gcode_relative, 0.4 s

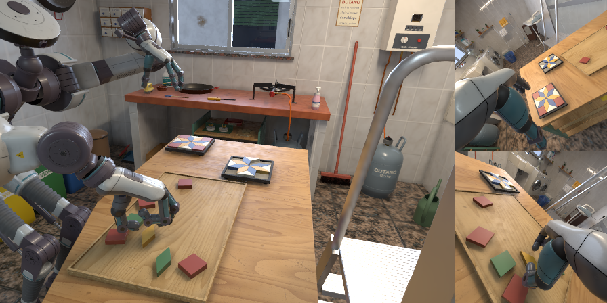R 780 -361 30, 4 2 -100, 89 45 5, 20, tips 24 30 133, 25 86 135, 9 54 92. L 550 220 244, 0 0 -100, -100 0 0, 119, tips 22 14 152, 30 -130 154, 6 -130 154. Camera 1055 -839 445, -19 90 -38, 97 22 4

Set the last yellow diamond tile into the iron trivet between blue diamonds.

T1 G91 G1 X0.3 Y0.3 Z-11.7 A0.0 B0.0 C0.0 S18.6
T1 M100 (thumb) -0.1 1.2 0.0
T1 M100 (index) 0.0 -1.1 0.0
T2 G91 G1 X0.0 Y0.1 Z0.0
